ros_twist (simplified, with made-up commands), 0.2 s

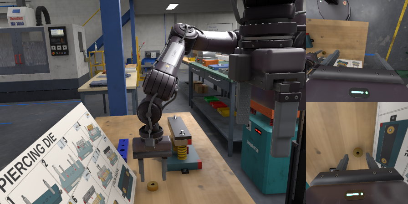R 490 103 39, 0 0 -100, 100 0 0, 54. L 337 408 296, 0 -1 -100, 3 100 -1, 110. Base. Camera 508 730 431, -4 -97 -25, -100 5 -4

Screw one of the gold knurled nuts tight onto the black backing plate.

right_twist: {linear: {x: 0.006, y: 0.005, z: -0.014}, angular: {x: 0.00, y: 0.00, z: 0.00}}
right_gripper: {position: 0.054}
left_twist: {linear: {x: 0.000, y: 0.000, z: 0.000}, angular: {x: 0.00, y: 0.00, z: 0.00}}
left_gripper: {position: 0.110}
cmd_vel: {linear: {x: 0.000, y: 0.000}, angular: {z: 0.00}}
